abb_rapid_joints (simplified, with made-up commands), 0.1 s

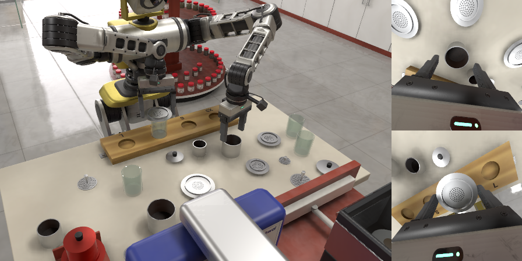R joints 123 24 -107 134 -80 75 -60, 294 -69 119, 20 -6 -98, -26 -97 0, 92. L joints 115 27 -121 94 -68 71 -107, 465 118 85, 1 0 -100, 26 -97 0, 82. Torso joints 321. Base. Camera 1175 -475 737, -69 44 -58, 51 86 4
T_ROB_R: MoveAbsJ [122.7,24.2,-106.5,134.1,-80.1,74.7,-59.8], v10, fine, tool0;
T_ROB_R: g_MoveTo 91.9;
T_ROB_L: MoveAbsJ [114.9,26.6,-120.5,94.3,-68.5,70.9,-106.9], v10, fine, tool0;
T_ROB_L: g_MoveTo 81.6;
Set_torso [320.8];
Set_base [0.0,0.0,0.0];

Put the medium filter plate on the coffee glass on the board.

T_ROB_R: MoveAbsJ [122.4,23.3,-106.2,134.0,-80.0,74.4,-59.0], v60, fine, tool0;
T_ROB_R: g_MoveTo 82.0;
T_ROB_L: MoveAbsJ [114.5,26.8,-120.5,93.8,-68.4,70.8,-107.5], v40, fine, tool0;
